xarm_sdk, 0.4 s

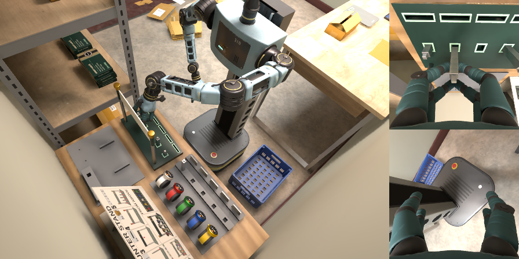R 63 -168 562, 6 61 -79, 63 -64 -45, 112, tips 19 -66 131, 19 66 131, -19 66 131, -19 -66 131. L 598 -24 940, 42 -2 -91, 5 100 0, 7, tips 19 12 130, 19 -12 130, -19 -4 128, -19 6 128. Base. Camera 860 562 1880, -39 -36 -85, -78 62 9
right.set_servo_cartesian([62.7, -168.2, 561.9, -150.4, -24.7, 31.1])
right.set_gripper_position(850)
right.move_thumb(18.6, -66.0, 131.1)
right.move_index(18.6, 65.9, 131.1)
right.move_middle(-18.6, 65.9, 131.1)
right.move_ring(-18.6, -65.9, 131.1)
left.set_servo_cartesian([598.3, -24.4, 939.7, -179.9, 25.0, 177.4])
left.set_gripper_position(57)
left.move_thumb(19.0, 11.9, 129.7)
left.move_index(18.6, -11.7, 130.1)
left.move_middle(-18.6, -4.2, 127.9)
left.move_ring(-18.6, 5.8, 128.0)
base.move(0.0, 0.0, 0.0)

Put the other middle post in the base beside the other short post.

right.set_servo_cartesian([62.8, -168.3, 561.9, -150.6, -24.7, 31.2])
right.move_thumb(18.6, -65.8, 131.2)
right.move_index(18.6, 65.7, 131.2)
right.move_middle(-18.6, 65.7, 131.2)
right.move_ring(-18.6, -65.7, 131.2)
left.set_servo_cartesian([597.9, -22.4, 939.2, -179.9, 25.0, 177.5])
left.set_gripper_position(0)
left.move_thumb(19.0, -7.0, 120.7)
left.move_index(18.6, 18.2, 111.1)
left.move_middle(-18.6, 19.6, 112.1)
left.move_ring(-18.6, -16.6, 113.6)
base.move(0.2, 0.0, 0.0)
